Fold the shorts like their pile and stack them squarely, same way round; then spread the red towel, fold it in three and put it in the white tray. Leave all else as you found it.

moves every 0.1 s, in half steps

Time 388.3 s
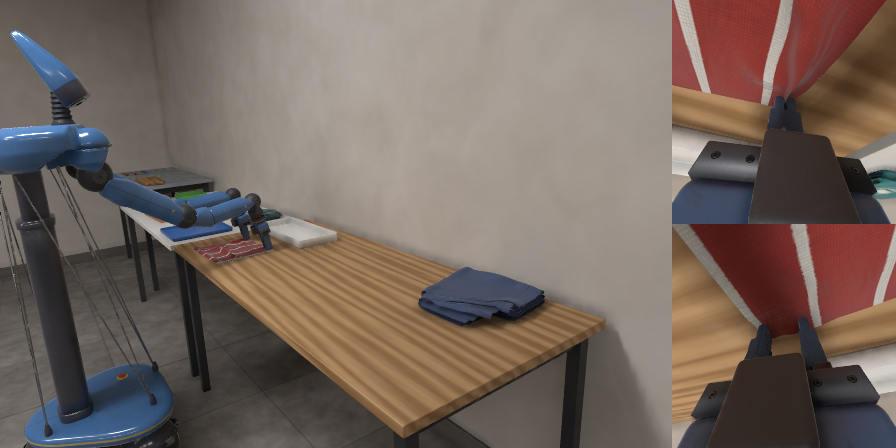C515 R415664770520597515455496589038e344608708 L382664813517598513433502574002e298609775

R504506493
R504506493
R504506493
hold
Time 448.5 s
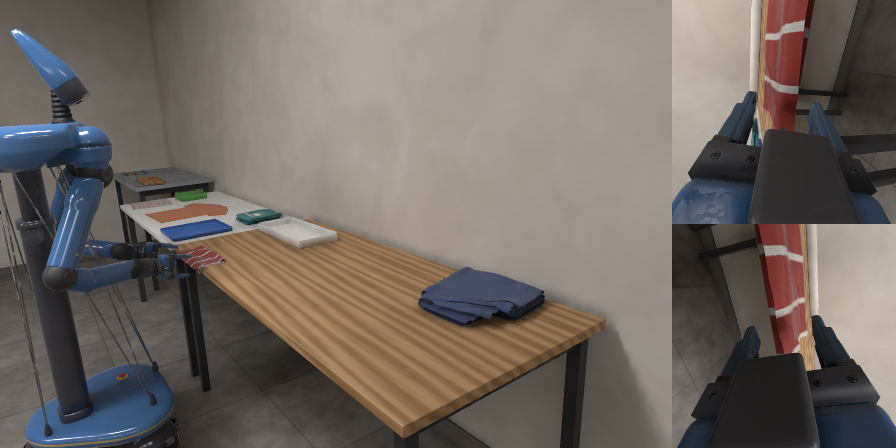C515 R337664723566523571516403517070e270631609 L312664762592523532478597492070e181632754

R507502504500504500500 L506500506501496498500
R509502505500504500500 L508502507501494498500
R511502504500506500500 L509502508500494500500
R512500507500506500500 L512502507500494500500
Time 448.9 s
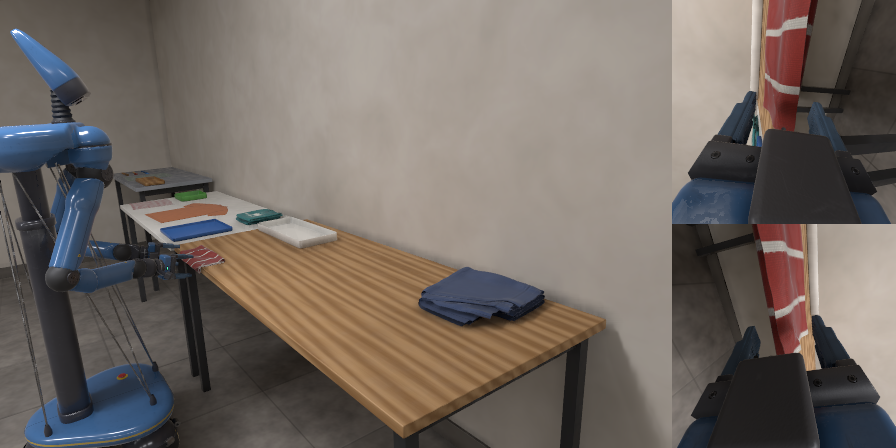C515 R339665724568523570516403516070e272632611 L313665763591522535479598492070e183634754

R512500507500506500500 L512502507500494500500
R512502507500506500500 L511500509500494500500
R514500508500506500500 L511500509500494500500
R514500508500504500500 L513500510
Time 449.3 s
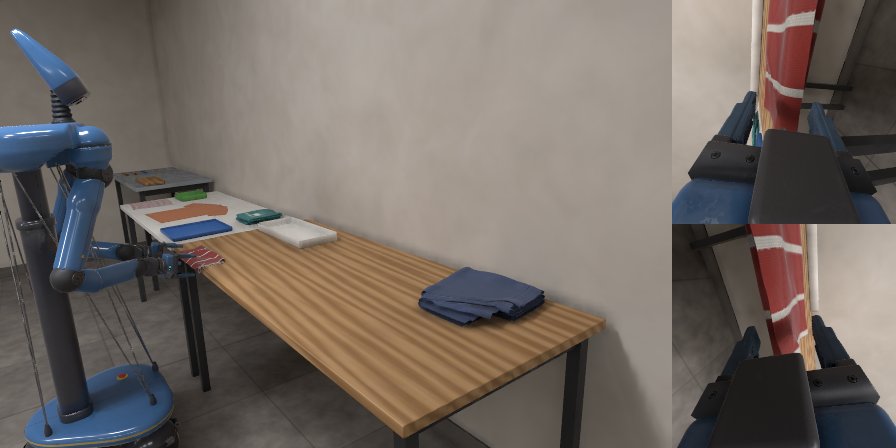C515 R342665726571523566517403515070e273634614 L316665765589522539480598491070e187636754

R514500508500504500500 L513500510500496500500
R514500508500504500500 L513500510500494500500
R510500506500504500500 L512500507
R507500504500504500500 L508500507500498500500
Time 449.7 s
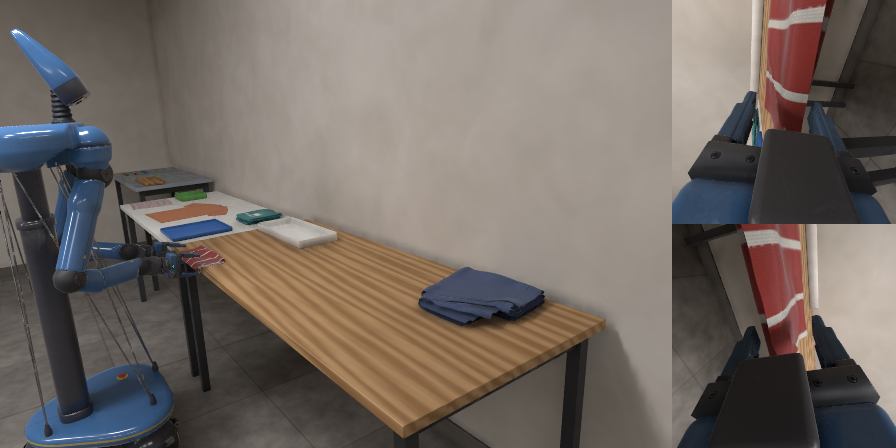C515 R345665728574523564517403515070e274636617 L319665767588522543480598490070e190637752

hold
R500498500500500500490 L500498500500500500490
R498500499 L498498499
R497500498500500500480 L497500498500500500480
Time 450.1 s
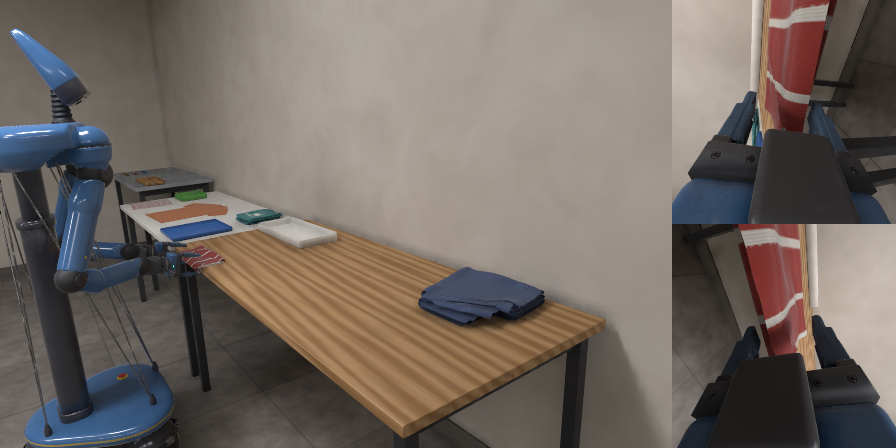C515 R345665728574522563517403514070e274636617 L319665767588522543480598490070e190637752

hold
R498500499500500500471 L499500497500500500477
R499500497 L498500496
R499500497
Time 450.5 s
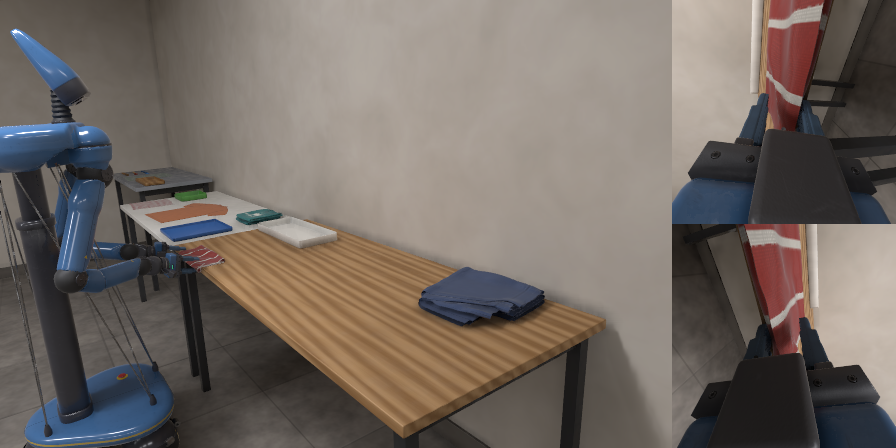C515 R345665728574523563517403514040e274636617 L319665767588522543480598490040e190637752

R498498499
hold
R500500500
R500500500500500500490 L500500500500500500490
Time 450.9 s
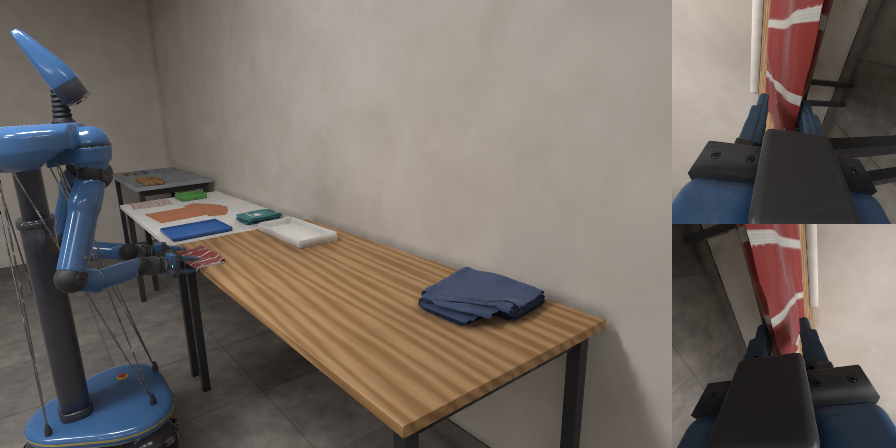C515 R344665727574523563517403515040e274636617 L319665767588522543480598490040e190637753

hold
hold
hold
hold
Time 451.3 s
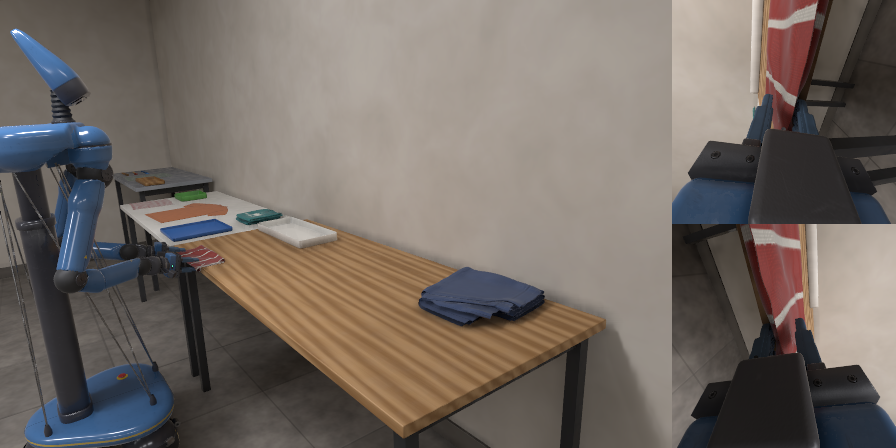C515 R344665727574523563517403514030e274636617 L319665767588522543480598490030e190637753

hold
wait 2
L500498500
R498498499500500500492 L498498499500500500492
hold
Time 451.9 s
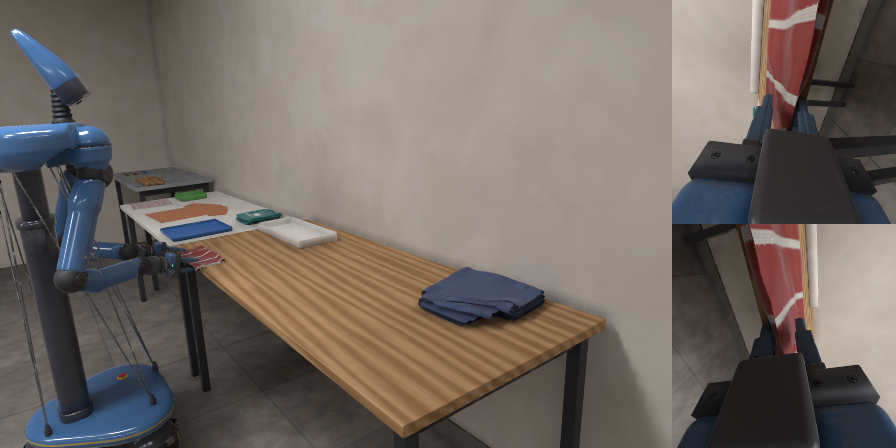C515 R344665727574523563517403514029e274636616 L319665767588522543480598490030e190637753

L498498499
hold
hold
R498500499500500500492 L499500502500500500492
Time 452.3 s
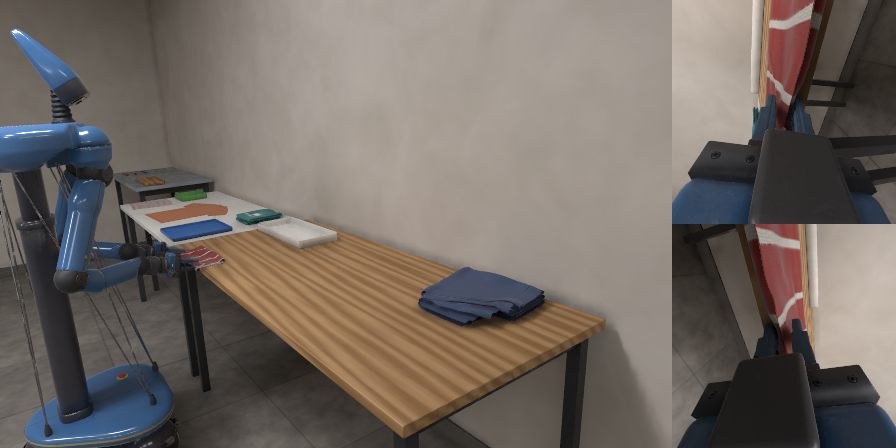C515 R344665727574523563517403514015e274635616 L319665767588522543480598490015e189637753

L498500499
L498500499
hold
R500498500500500500493 L500500500500500500493
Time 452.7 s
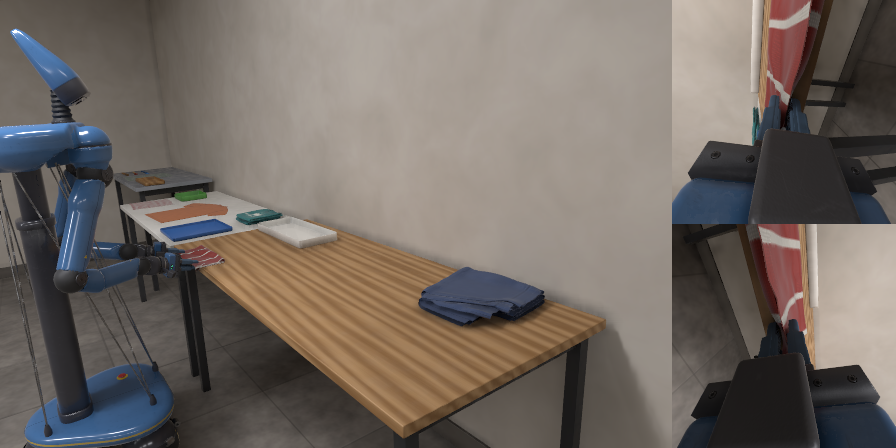C515 R344665727574523563517403515008e274635616 L318665766588522543480598490009e189637753

R498500499500500500493 L500500500500500500493
R500500500
hold
R502500501
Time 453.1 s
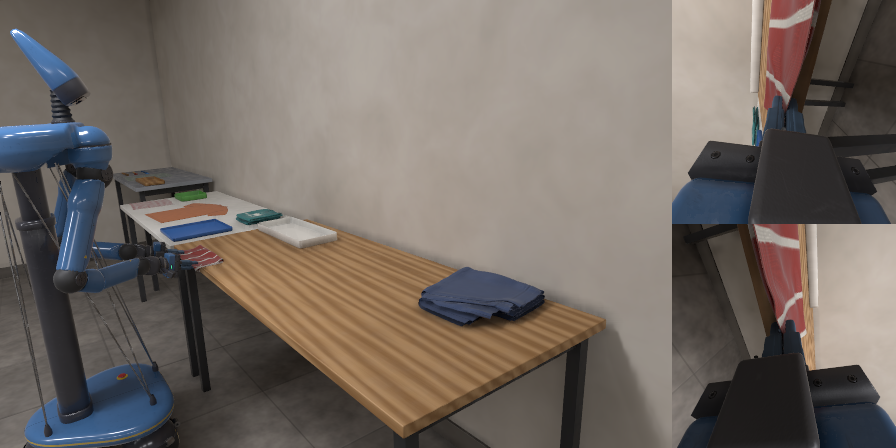C515 R344665727574523563517403514006e274635616 L318665766588522543480598490006e189637753

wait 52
R502500501
hold
hold
R502496501 L503496502499500502500
R503492502498500503500 L504490500498500503500
R503486502497500505500 L505484503497500505500
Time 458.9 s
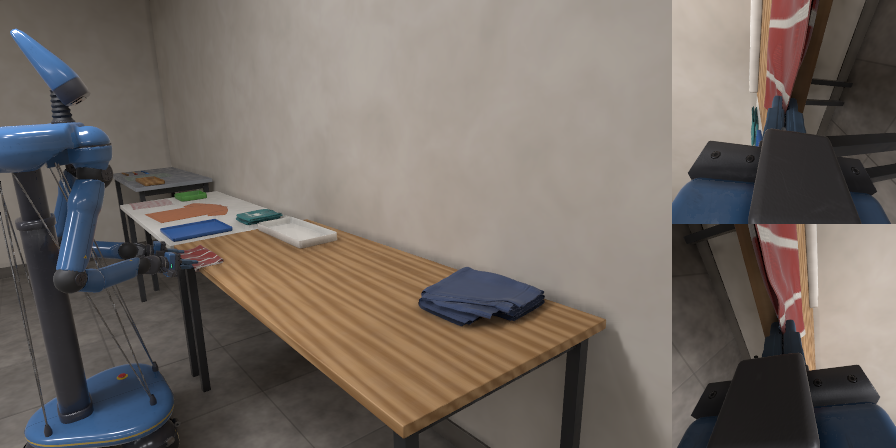C515 R344664727574524563518403515006e274635616 L318664766587524543479597489006e189637753

R503480502494500506500 L507478504496500507500
R505476503492500509500 L507474504495498509500
R507472504494500510500 L505470503492500509500
R507468504494500510500 L507468504492500509500
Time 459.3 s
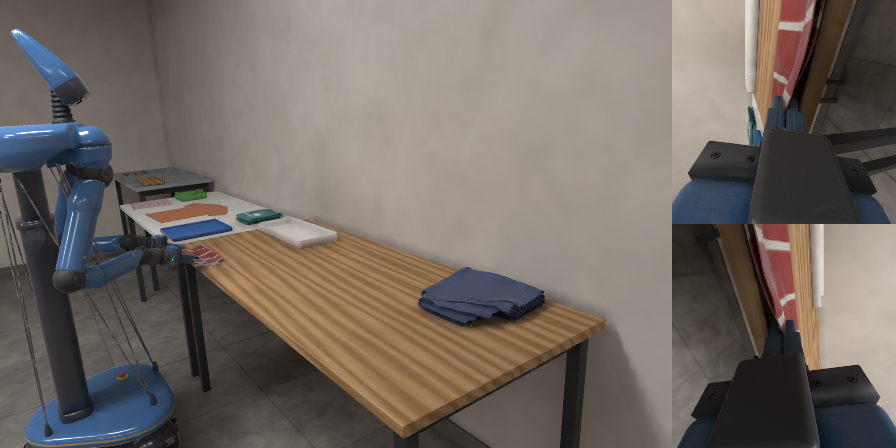C515 R345660728572530562524405519006e273636618 L319659767585530542473595486006e190637751

R510464506493500512500 L509464508494500510500
R513462510492500509500 L516464509494500510500
R516464512492500509500 L516464512494500510500
R520466514494500510500 L520464514494500510500
